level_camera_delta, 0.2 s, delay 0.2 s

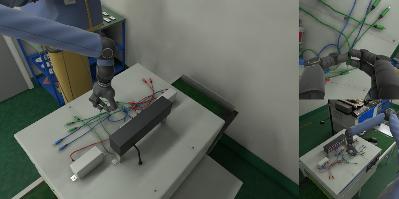R -167 827 666, -11 99 0, -90 -10 43, 3, tips 0 -15 159, 15 10 160, -15 12 160. Base. Camera 887, 7 74 67, 100 -9 0

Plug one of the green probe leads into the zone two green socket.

R532502494507584503497t500512493i500491495m500489494 B500500500
